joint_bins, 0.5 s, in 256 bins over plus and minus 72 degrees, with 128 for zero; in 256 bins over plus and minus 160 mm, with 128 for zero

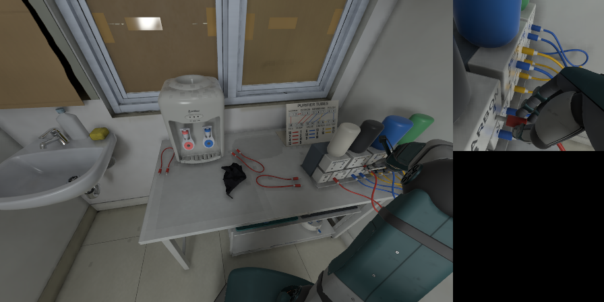R joints 36 28 90 26 51, 606 -358 879, 41 28 -87, 24 -95 -19, 7, tips 14 34 125, 22 57 126, 3 56 125. Torso joints 437. Base. Camera 22 190 1397, 73 15 -66, 20 -98 0

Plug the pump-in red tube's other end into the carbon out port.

127 129 127 128 129 0 128 126 129 128 129 128 128 128 128 128 128 128 128
